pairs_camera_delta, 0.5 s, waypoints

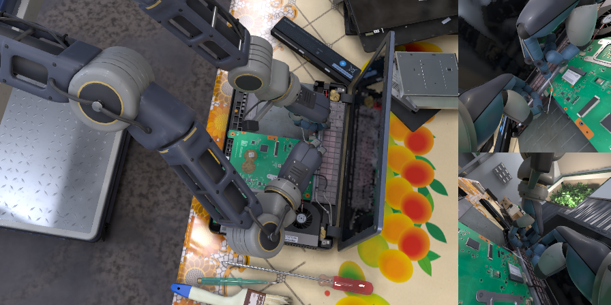R 149 -7 938, 39 -26 88, 41 -81 -42, 0, tips 17 37 67, 14 40 104, 5 36 62, -8 34 56. L 160 -50 980, 13 36 93, -96 -17 20, 0, tips 14 -33 91, 16 -43 92, 5 -36 60, -9 -34 53. Camera 936, -2 -34 -94

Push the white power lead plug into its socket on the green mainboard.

R: position x=+0 y=+0 z=+0 thumb thumb_x=+0 thumb_y=+0 thumb_z=+0 index index_x=+0 index_y=+0 index_z=+1 middle middle_x=+0 middle_y=+0 middle_z=+0 ring ring_x=+0 ring_y=+0 ring_z=+0 | L: position x=-1 y=-26 z=+7 rotation rx=-1.8 ry=+7.8 rz=-1.1 grip=+6 thumb thumb_x=+0 thumb_y=+8 thumb_z=+0 index index_x=-1 index_y=-10 index_z=+0 middle middle_x=+0 middle_y=+0 middle_z=+2 ring ring_x=+0 ring_y=+0 ring_z=+2
